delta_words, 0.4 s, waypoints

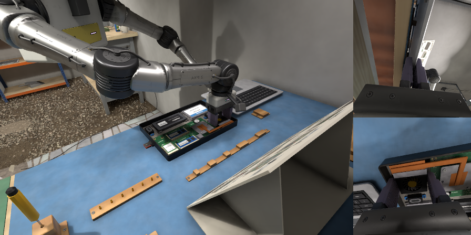R 135 384 581, 0 100 0, -83 0 -56, 59. L 219 394 877, 55 0 -83, 0 -100 0, 5. Base. Camera 406, -4 54 84, 100 7 0

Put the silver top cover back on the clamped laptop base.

R left 31 up 50 near 1 tipaway 0 L left 1 up 24 near 1 tipaway 0 close 5 B500500500
